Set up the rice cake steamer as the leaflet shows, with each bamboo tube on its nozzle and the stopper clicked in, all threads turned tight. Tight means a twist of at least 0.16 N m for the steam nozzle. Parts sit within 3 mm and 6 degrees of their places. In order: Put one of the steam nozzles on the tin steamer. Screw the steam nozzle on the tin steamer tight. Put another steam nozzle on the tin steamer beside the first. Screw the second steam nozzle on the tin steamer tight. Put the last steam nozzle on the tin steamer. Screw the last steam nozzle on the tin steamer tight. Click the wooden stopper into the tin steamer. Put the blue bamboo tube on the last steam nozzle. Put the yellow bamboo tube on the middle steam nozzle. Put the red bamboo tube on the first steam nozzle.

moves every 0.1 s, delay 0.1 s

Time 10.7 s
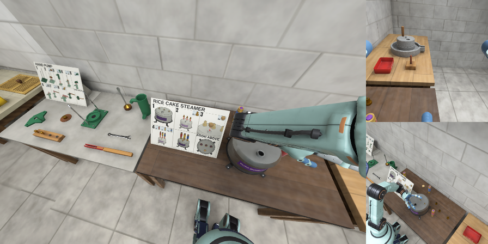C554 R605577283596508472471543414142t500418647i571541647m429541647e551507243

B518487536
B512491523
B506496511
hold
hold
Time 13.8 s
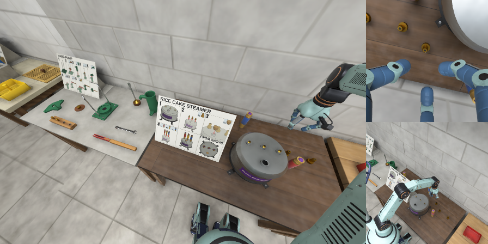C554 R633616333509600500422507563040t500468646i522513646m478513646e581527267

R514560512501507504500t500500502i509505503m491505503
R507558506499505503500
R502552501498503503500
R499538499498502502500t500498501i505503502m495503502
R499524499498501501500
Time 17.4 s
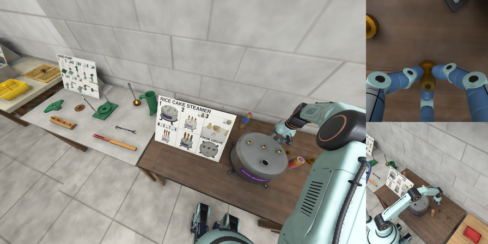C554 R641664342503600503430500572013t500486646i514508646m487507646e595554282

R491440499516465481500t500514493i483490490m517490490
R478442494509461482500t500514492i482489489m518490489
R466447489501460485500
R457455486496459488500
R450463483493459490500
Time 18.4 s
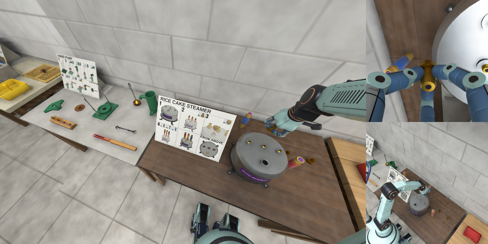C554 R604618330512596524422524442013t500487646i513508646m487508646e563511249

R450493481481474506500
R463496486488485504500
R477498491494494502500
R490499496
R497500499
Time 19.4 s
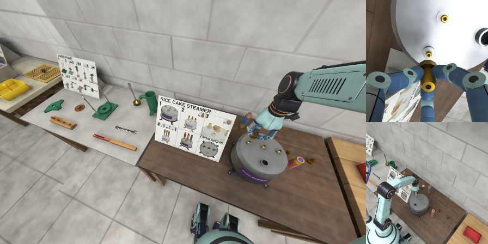C554 R580614321500600500452500413013t500487646i513508646m487508646e559510247

R503516499
R503519499
R502518499
R501516499
R500514499
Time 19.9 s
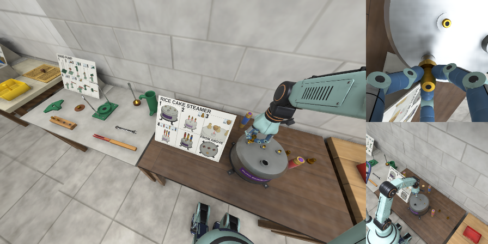C554 R581622321500600500451500413013t500487646i513508646m487508646e560511251

R500510500
R500506501
R500503500
R500501500500504500500
R501501500499524500500
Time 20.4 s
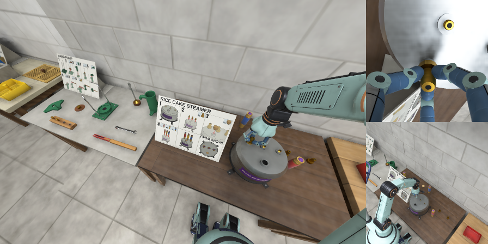C554 R582626321500600500451500413013t500487646i513508646m487508646e561512253

R501501500499544500500
R501501500500555500500t500513494i482489489m517488489
R501501499500556500500
R500501499500557500500
R500501499499556500500
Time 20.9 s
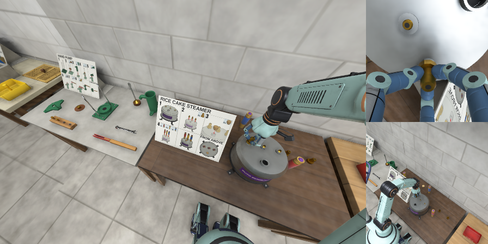C554 R582626320500600500405500469013t500487646i514507646m487508646e561512253

R500501499499557500500
R500501499499557499500
R500501499500557499500
R500501499500557500500
R499501499500556500500
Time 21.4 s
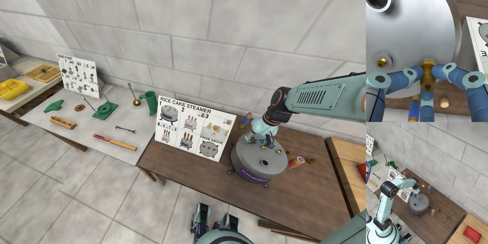C554 R582627320500600500434500575013t500486646i514507646m488507646e561512253

R499501500499556500500
R499501500499556500500
R499501500500556500500
R499501500500556499500
R499501500500555500500
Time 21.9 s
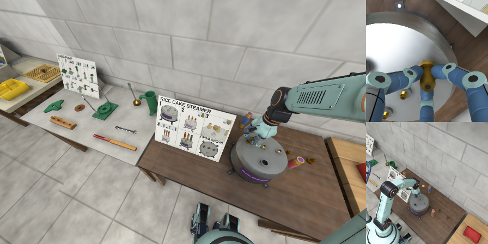C554 R581627320500600500532500595013t500486646i514507646m487507646e561512253

R499501500500556500500
R499501501500557500500
R499501501500556500500
R499501501500557500500
R499501501499555499500
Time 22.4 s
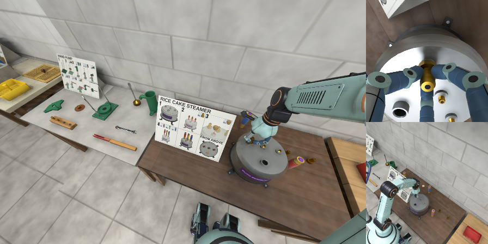C554 R581627320500600500598500520013t500486646i514507646m487507646e561512253

R499501501499556499500
R500500501500557500500
R500500501500557500500
R500501501500555499500
R500500501500556499500
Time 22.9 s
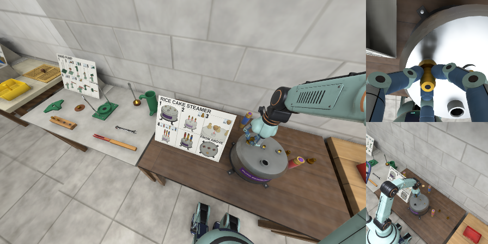C554 R581627320500600500566500425013t500486646i514507646m487507646e561512253

R500500501500556500500
R501500501499552500500
R501500501499532500500
R500500501500512500500t500514493i482490489m516488489
hold
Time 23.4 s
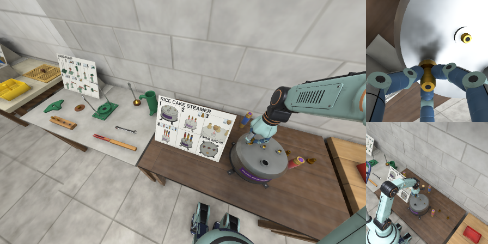C554 R581627320499600500491499400013t500487646i514507646m487508646e561513253

hold
Rt500511495i486492492m513490492
Rt500504499i495497498m504497498
Rt500499500i501500500m499501500
Rt500497500i503501500m497501500
R500501500t500495500i503502500m497502500
hold
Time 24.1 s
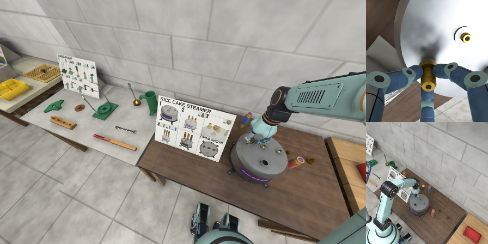C554 R581627321499600500491500400018t500484646i516509647m485509647e561513253

Rt500498500i502501500m499501500
Rt500498500i501500500m499500500
R500500500500496500500m499500500
R500500500500477500500
R500500500500456500500t500499500i500501500
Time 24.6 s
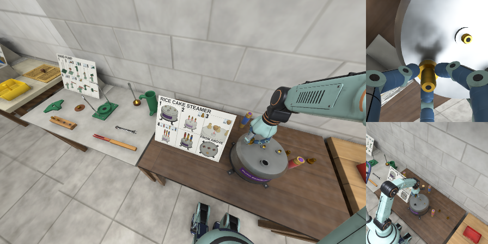C554 R581627321500600500497500400024t500480647i518510647m483510647e561513253

R500500500500446500500
R499500500500444500500
R499500500500444501500
R500500499501444501500
R500500499501444501500
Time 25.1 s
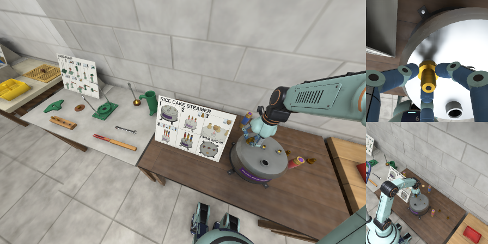C554 R581627320500600499583500444025t500480647i518511647m483510647e561513253

R500500499500444500500
R500500500500444500500
R500500500500444501500
R500500499500443501500
R501500499500444500500
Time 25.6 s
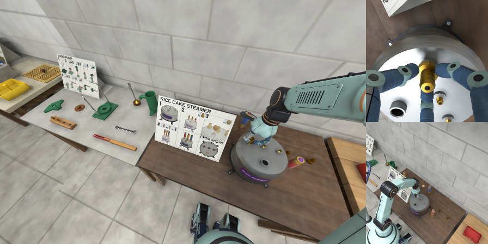C554 R581627320500600500594500534025t500480647i518511647m483510647e561512253

R501500500500444500500
R500500500500444501500
R500500500500444501500
R501500500500444501500
R501500500500444500500
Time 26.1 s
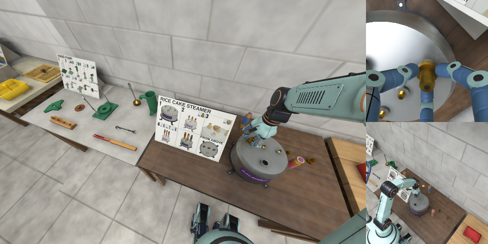C554 R581627320500600500507500600025t500480647i518511647m483510647e561512253

R500500500501444500500
R500500500501444501500
R501500500500445501500
R501500501500444500500
R500500501500443500500
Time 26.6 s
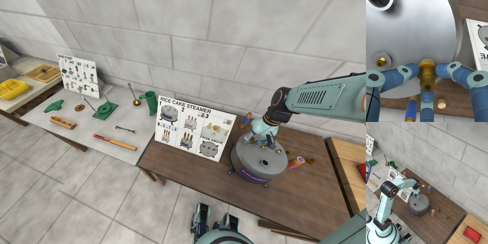C554 R582627320499600500417500556025t500480647i518511647m483510647e561512253

R500500501500444500500
R500500500500444500500t500505500i496497500m504497500
R500500500501444501500
R500500500501448501500t500505500i496497500m504497500
R500500500500467500500t500505500i495497500m501500500
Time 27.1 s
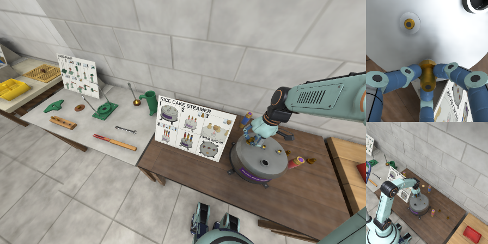C554 R582627320500600500406499466019t500483647i516509647m485508647e561513253

R500500500500492500500t500505500i500499500
R500501500500522500500t500504498i494496497m507497497
R500501500500544499500t500512493i484490490m518491490
R499501500500554499500t500518489i476486483m525485483
R500500499500556500500t500520488i473486481m526484481
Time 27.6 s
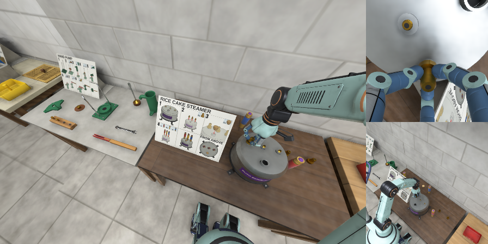C554 R582627320500600500405500470014t500486647i514508647m487508647e561512253

R500500499500556500500m524484482
R500500499499556500500i473488482
R499500499499556500500
R499500499500556500500
R499500499500557499500
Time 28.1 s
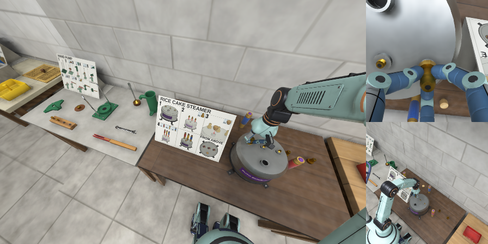C554 R582627320500600500426500567012t500487646i513507646m488507646e561512253

R499500500499557500500
R499500500499556500500
R499500500500556500500
R499500500500555500500
R499500500500557500500
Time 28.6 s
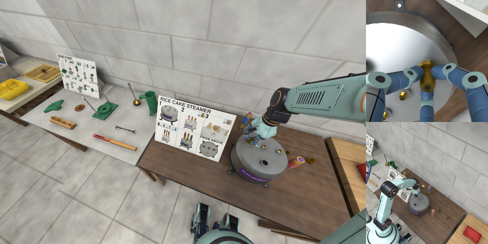C554 R581627320500600500521500598012t500487646i513507646m488507646e561512253

R499500501499556500500i473488482m524483482
R499499501499556500500
R499500501500556499500
R499500501500556499500
R499499501500556500500
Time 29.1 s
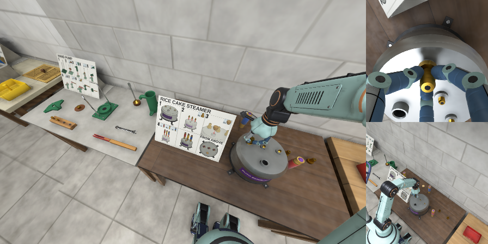C554 R581627320500600500598500520012t500487646i513507646m487507646e561512253

R500499501500556500500
R500500501500556500500
R500499501500555499500
R500499501500556499500
R500499501500557500500
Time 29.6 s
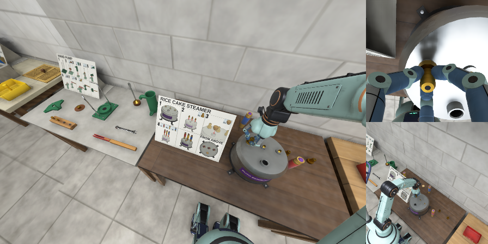C554 R581627320500600500574500433012t500487646i513508646m487507646e561513253

R500499501500557500500
R500499501500553499500t500515492i479491488m518487488
R500500500500533499500t500505498i493497497m507495497
R500500500500511500500t500499500i501500500m499500500
Rt500497500i503502500m497502500
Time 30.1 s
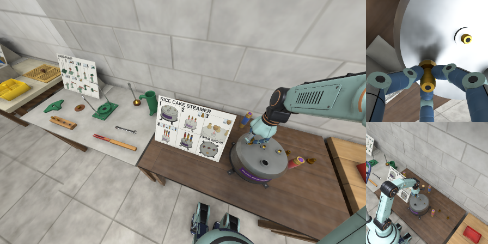C554 R581627320500600500493500400013t500486646i513508646m487507646e561513253

Rt500496500i503502500m496502500
R500500500500500500500
Rt500498500m498501500
R500500500t500499500i501501500
Rt500498500
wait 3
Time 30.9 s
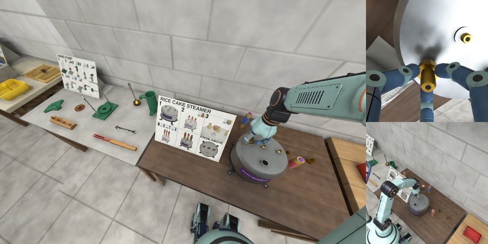C554 R581627320500600500491500400023t500481647i517510646m483510647e561513253

R500500500500477500500
R500500500500454500500
R499500500500445501500i501500500
R499500500500443501500
R500500500500445500500
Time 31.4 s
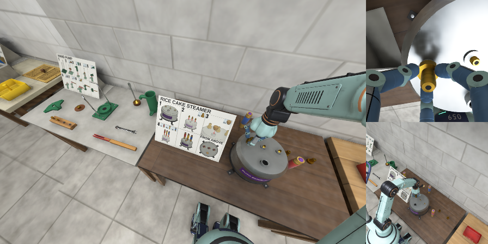C554 R581627320500600500553500415024t500480647i517510646m483510647e561513253

R500500499501444500500
R500500499501444501500
R500500499500444501500
R500500500500444500500m500501500
R500500500500444500500
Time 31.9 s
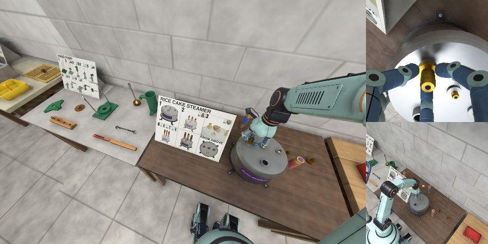C554 R581627320500600500600500503024t500480647i518510647m483510647e561512253

R500500499500444501500
R500500499500444501500
R501500500500444500500
R501500500500444500500
R500500500500444501500
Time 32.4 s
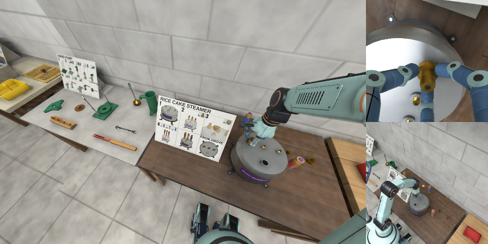C554 R581627320500600500547500589025t500480647i518510647m483511647e561512253

R500500500500445501500
R501500500500444500500
R501500500500443500500
R500500500500444501500
R500500501500444501500
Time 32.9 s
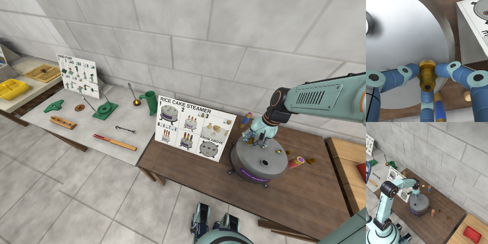C554 R582627320500600499447500585025t500480647i518510647m483511647e561512253

R500500501501444500500
R500500500501444500500
R500500500500444500500
R501500501500444500500
R500500501500444501500
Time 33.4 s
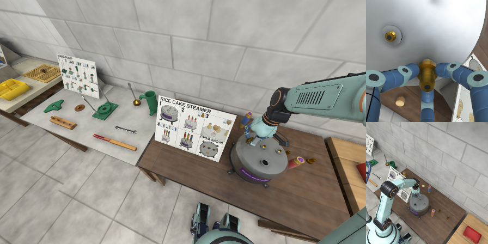C554 R582627320500600500400500496025t500480647i518510647m483511647e561513253

R500500500500445501500t500505500i496498500m504497500
R500500500500444500500
R500500500501447500500t500505500i496498500m504497500
R499500500501467500500t500505500i496497500
R500500500500492500500t500503500i500499500m500500499
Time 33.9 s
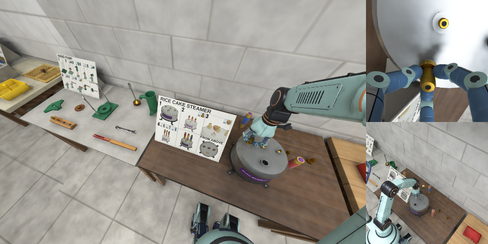C554 R582627320500600500448500415017t500485647i515509647m485508647e561513253

R500500500500522500500t500508496i490494495m512495494
R500501500500545500500t500515492i482488488m521489488
R500501499500554500500t500516490i479488486m521488487
R500500499499556500500t500517490i477488485m521487486
R500500499499556500500t500519489i475487483m523486484
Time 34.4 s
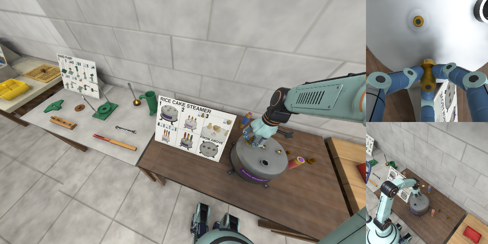C554 R582627320500600500413500450013t500486646i514507646m488508646e561513253

R500500499500556500500t500520488i474487482m524485483
R500500499500557499500
R500500499499556500500
R499500499499556500500
R499500499500556500500
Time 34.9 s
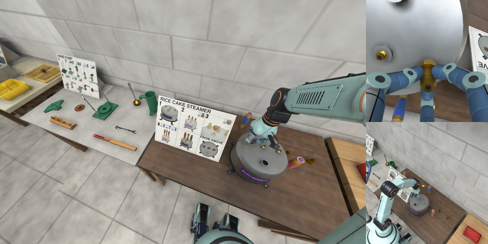C554 R582627320500600500414500551012t500487646i513507646m488507646e561513253

R499499499500557499500
R499499499499556500500
R499500500499555500500
R498500500500556500500
R498499500500557499500
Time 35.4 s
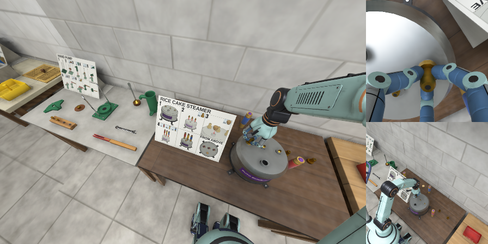C554 R581628320500600499511501599012t500487646i513507646m488507646e561513253

R499499500500556500500
R499500501500556500500
R499499501500556500500
R499499501500556500500
R499500501500557500500
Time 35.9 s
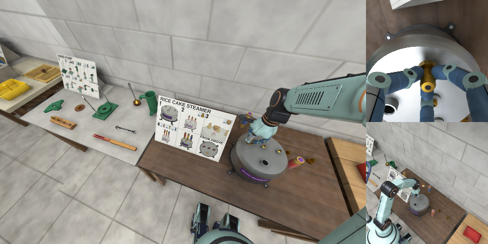C554 R581628320500600500587500550012t500487646i513508646m488507646e561513253

R499499501500556499500i474488482m523485483
R499499501499556499500
R500499501500556500500
R500499501500556500500
R500499501500556500500
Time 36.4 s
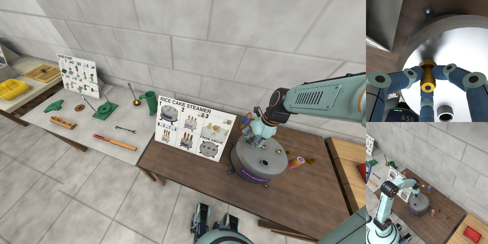C554 R581628320500600500580500440012t500487646i513508646m488507646e561513253

R500499501500556499500
R500499501500556499500
R501499500500552500500t500515492i480490487m518488488
R501499500500532500500t500505498i493496497m506496497
R500500500500512500500t500499500i501501500m499500500
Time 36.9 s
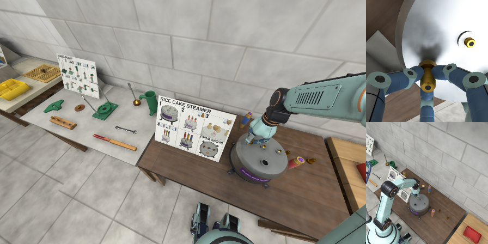C554 R581628320500600500495500400013t500487646i513508646m487507646e561513254

Rt500497500i503502500m498502500
R500500500t500496500i503502500m497502500
hold
Ri501501500
Rt500498500m499500500
Rt500498500m499500500
